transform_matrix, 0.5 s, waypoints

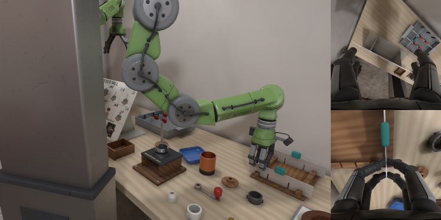R 246 -557 53, 0 0 -100, -84 55 -1, 0, tips 18 -5 145, 18 7 146, -18 7 145, -18 -5 146. L 688 197 416, 0 0 -100, 0 -100 0, 126, tips 18 74 147, 18 -74 147, -18 -74 147, -18 74 147. Base. Camera -523 -378 475, 93 22 -30, 24 -97 2
right matrix: -0.546 -0.838 0.004 0.246 -0.838 0.546 -0.005 -0.557 0.002 -0.006 -1.000 0.053; gripper: 0.000; thumb: 0.018 -0.005 0.145; index: 0.018 0.007 0.146; middle: -0.018 0.007 0.145; ring: -0.018 -0.005 0.146
left matrix: 1.000 0.000 -0.002 0.688 0.000 -1.000 0.002 0.197 -0.002 -0.002 -1.000 0.416; gripper: 0.126; thumb: 0.018 0.074 0.147; index: 0.018 -0.074 0.147; middle: -0.018 -0.074 0.147; ring: -0.018 0.074 0.147
base: 0.000 0.000 0.000

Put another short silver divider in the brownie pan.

right matrix: -0.546 -0.838 0.000 0.249 -0.838 0.546 0.000 -0.555 0.000 0.000 -1.000 0.111; thumb: 0.018 0.021 0.128; index: 0.018 -0.031 0.117; middle: -0.018 -0.030 0.118; ring: -0.018 0.033 0.117
left matrix: 1.000 0.000 -0.001 0.688 0.000 -1.000 0.001 0.198 -0.001 -0.001 -1.000 0.416
